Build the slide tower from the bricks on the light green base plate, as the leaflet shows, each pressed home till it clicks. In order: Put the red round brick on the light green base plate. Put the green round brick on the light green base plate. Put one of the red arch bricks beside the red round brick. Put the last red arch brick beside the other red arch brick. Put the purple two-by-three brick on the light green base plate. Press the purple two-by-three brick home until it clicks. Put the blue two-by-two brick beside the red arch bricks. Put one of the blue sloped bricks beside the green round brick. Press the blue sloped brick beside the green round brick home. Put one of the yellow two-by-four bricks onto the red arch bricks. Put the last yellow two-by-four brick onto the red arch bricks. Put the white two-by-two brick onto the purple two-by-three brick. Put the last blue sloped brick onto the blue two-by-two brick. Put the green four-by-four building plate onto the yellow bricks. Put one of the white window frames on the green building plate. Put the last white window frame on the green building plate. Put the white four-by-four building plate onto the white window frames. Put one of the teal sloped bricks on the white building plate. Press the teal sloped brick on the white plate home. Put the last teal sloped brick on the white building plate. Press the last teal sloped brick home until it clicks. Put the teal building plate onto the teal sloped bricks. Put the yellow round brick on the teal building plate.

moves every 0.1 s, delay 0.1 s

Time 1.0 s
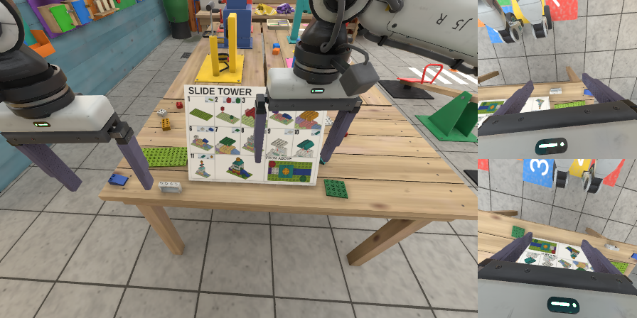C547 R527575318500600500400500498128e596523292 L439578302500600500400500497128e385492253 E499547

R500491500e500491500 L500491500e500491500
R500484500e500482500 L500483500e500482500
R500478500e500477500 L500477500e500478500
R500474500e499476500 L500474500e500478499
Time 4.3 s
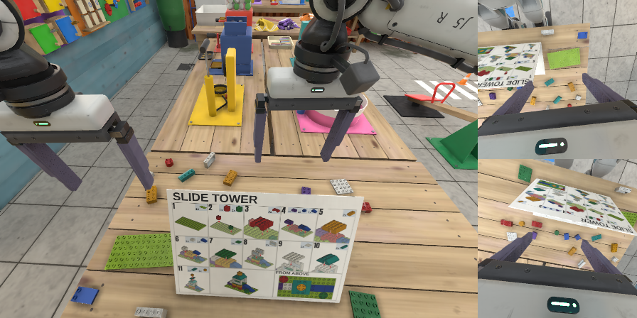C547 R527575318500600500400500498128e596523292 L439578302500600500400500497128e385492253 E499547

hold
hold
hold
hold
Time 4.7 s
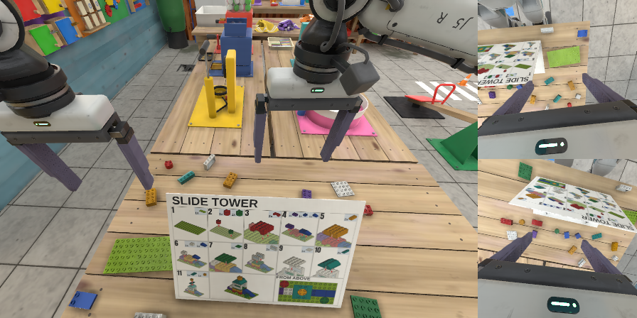C547 R527575318500600500400500498128e596523293 L439578302500600500400500497128e385492254 E499547

hold
hold
R508510505500505500500 L491509492500500500460
R518521510500510500500 L480520484500500500460
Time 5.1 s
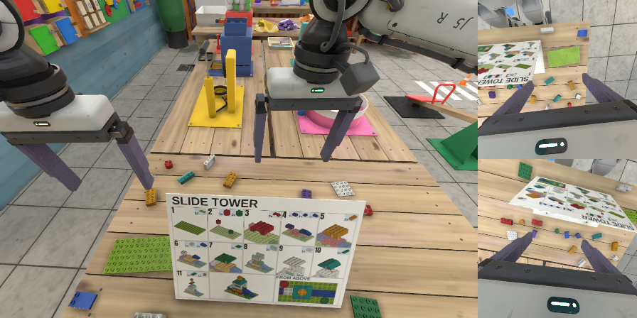C547 R527575318500600500400500498128e596523292 L439578302500600500400500497128e385492253 E499547

R529528516500516500500 L471529478500500500460
R537530521500521500500 L466533473
R541532523500523500500 L464535471
R539532522500523500500 L465534472500500501460
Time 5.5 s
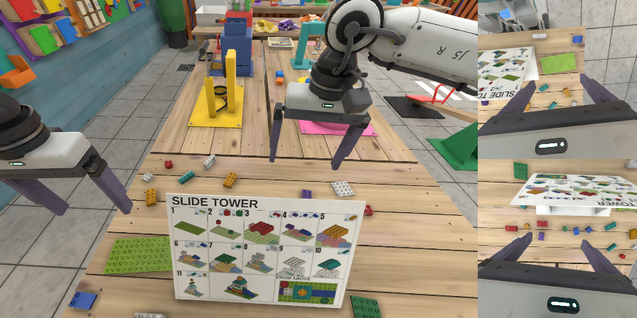C547 R538586324500600500402500521128e604529289 L427590293501600500400501497105e374502244 E499547

R530527516500518499500 L472528477500500501460
R521521511501512499500 L479521483499500501477
R517519510501509500500 L481518486
R517520510500509500500 L483517488500501501500e494575476
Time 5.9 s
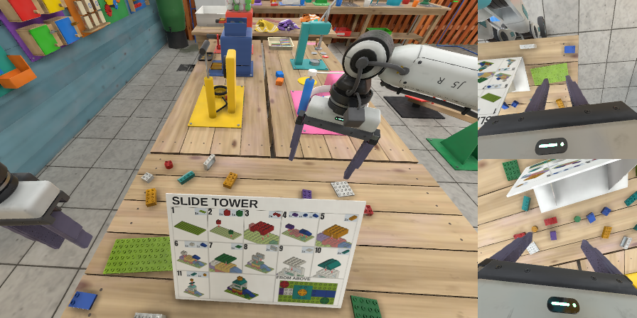C547 R552598332500600500412500547128e610535284 L416602283501600500400501498044e363524229 E499547

R516524509500509500500 L486518499499508501500
R516528509501509500500 L488521513497516502500e502457518
R514531508500508500500 L493518524496523502500e509425541
R509528506500505500500 L500513531496528502500e519436554
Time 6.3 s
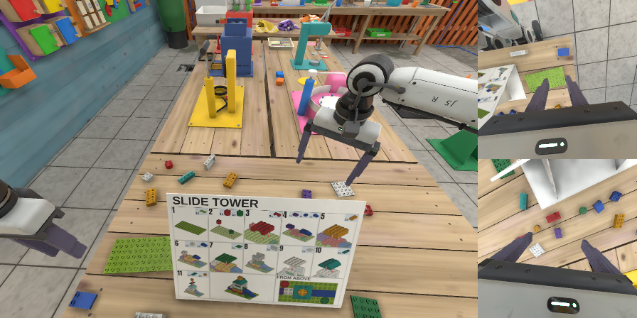C547 R559608336500600500419500559128e612539283 L410611283500600498401500510044e362533227 E499547

R503524503 L505510537497531501500e527454559
R501518501501501499500 L507510541497535501500e531470559
R501513500 L508510545496538502500e532484556
R500508500500500500500 L508511547497539503500e532497552
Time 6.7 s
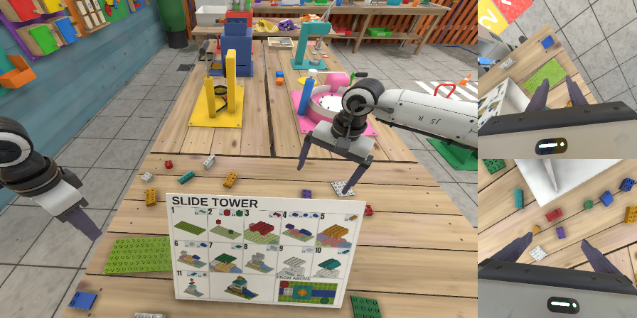C547 R562619338500600500422500563128e612543282 L410616298495600493416500554044e373511252 E499547

R500503500 L508511548498540504500e531504545
L507510548498540504500
L506510549499540505500
L506510550500540505500
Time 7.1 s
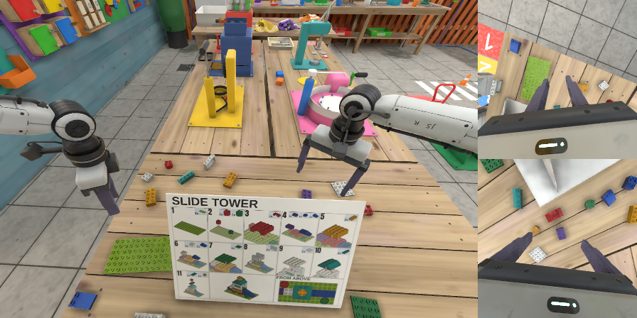C547 R562621337500600500422500563128e612544282 L413621319485599493462501592044e387512273 E499547

L506509544501536504500e526507523
L503505526501521502500e515501511
hold
hold
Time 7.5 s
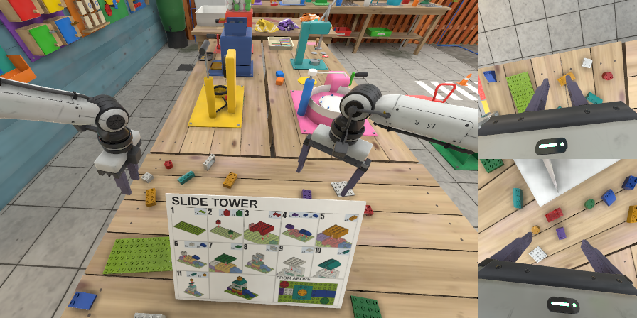C547 R562621337500600500422500563128e612544282 L416625336478598501510501600044e398515283 E499547

L499499500501500500500
hold
L497498500
L490496499500499502500
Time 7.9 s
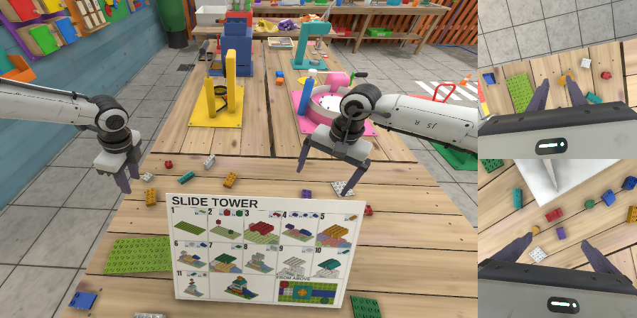C547 R562621337500600500422500563128e612544282 L416625336478597502510500599044e398515283 E499547

L479492497500498503500
L466487493500498504500
L455482489499497505500
L447479484498496506500
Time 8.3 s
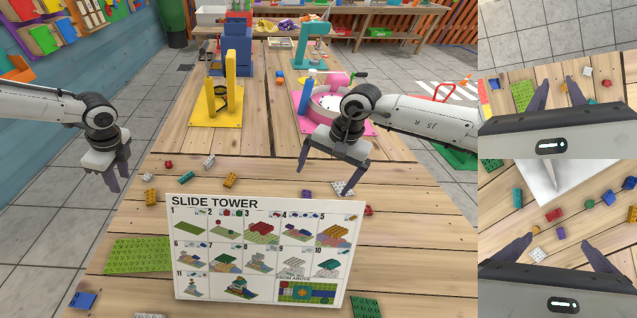C547 R562621337500600500422500563128e612544282 L406621335474597502508500600044e394513280 E499547

L442478478497496506500
L439478470496495506500
L439479462495495505500
L442482456494495503500
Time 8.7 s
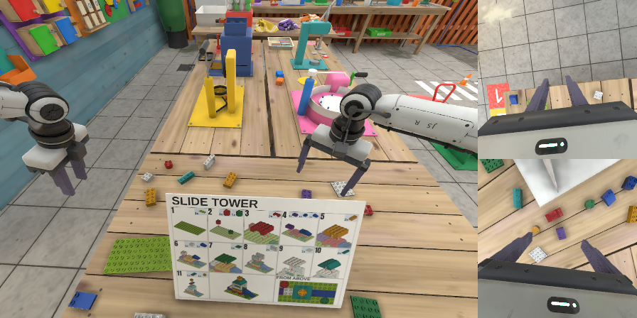C547 R562621337500600500422500563128e612544282 L382612325466594496502504600044e383509267 E499547

L448488452494495502500
L456493452494496501500
L465499455495497499500
L474505460496499498500
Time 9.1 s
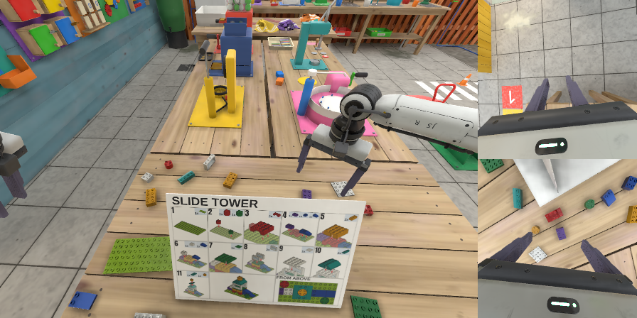C547 R562621337500600500422500563128e612544282 L359606305465593487495512599044e371511247 E499547

L482510468497501498500e484527465
L490514477499503497500e487532469
L499517486501504497500e490536474
L506518494501506497500e493538481
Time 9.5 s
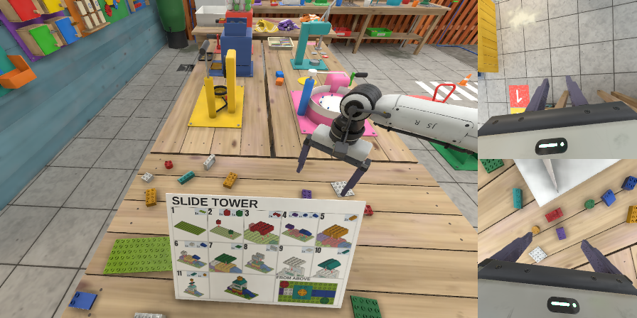C547 R562621337500600500422500563128e612544282 L351610291469594484497515599044e364523230 E499547

L512518502502507497500e497538490
L517518508503508497500e500539495
Re500503499 L522516514503509497500e501539499
Re500497500 L525512519503510498500e503536504
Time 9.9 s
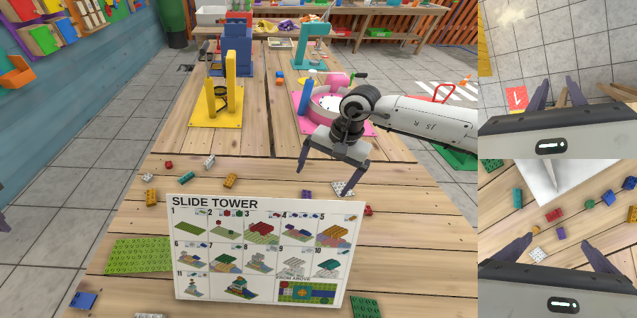C547 R562621337500600500422500563128e612544282 L356618291473596491508512599044e362540225 E499547

L527509523504510498500e505533509
L526507523504510498500e506529511
L524503523504509499500e506522512
L522501521504508500500e506518512
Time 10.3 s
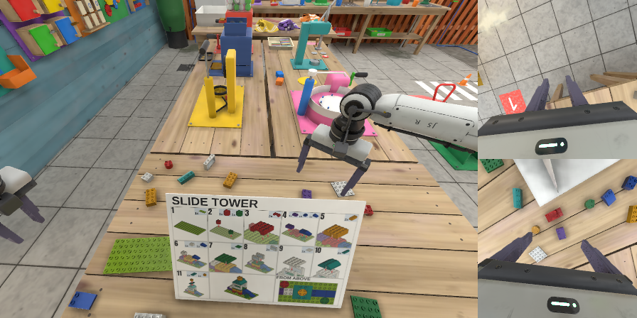C547 R562621337500600500422500563128e612543282 L367622300475597500524506597044e364555228 E499547

L519499517503507500500
L515499514503505500500
L511499510502503500500
L506499505
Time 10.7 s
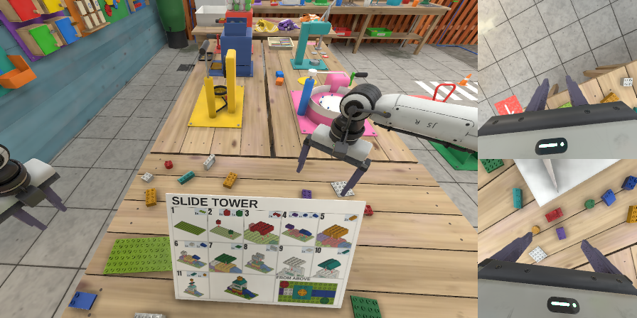C547 R562621337500600500422500563128e612543282 L375622308475597507533502594044e366562233 E499547

L502500502501501499500
hold
L499500499500500500500
hold
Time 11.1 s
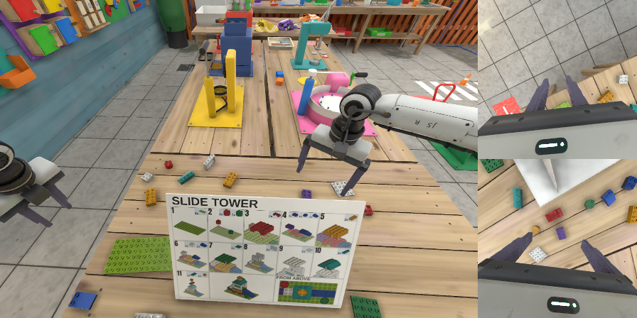C547 R562621337500600500422500563128e612544283 L377622310476597509535500594044e367563234 E499547

L502501504500501500500
L510504514500506501500
L518508526501511502500
L526509539501515502500
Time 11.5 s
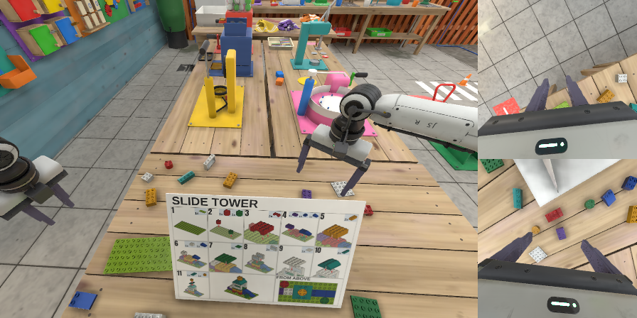C547 R562621337500600500422500563128e612544283 L379623312476597509539501592044e368565236 E499547

L530509546501518502500
L532508549502520502500
L533508549503520502500
L533508549503520502500
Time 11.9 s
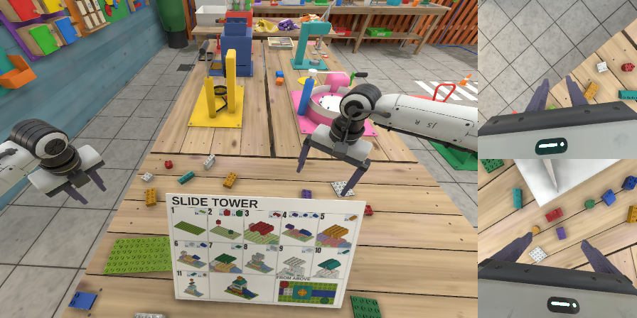C547 R562621337500600500422500563128e612543282 L391627331477596517561501579044e378575251 E499547

L533509550503520502500
L533509549503520502500
L534510549504520501500
L534511549504520501500
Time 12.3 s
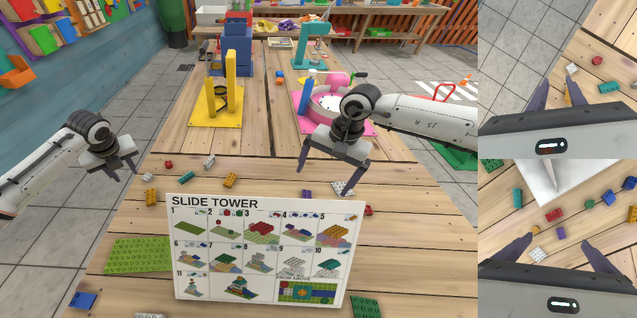C547 R562621337500600500422500563128e612543282 L406631353480594526582501557044e390577267 E499547

L532513547503519501500
L530515543503517500500
L526516537503515500500
L520518528503512500500
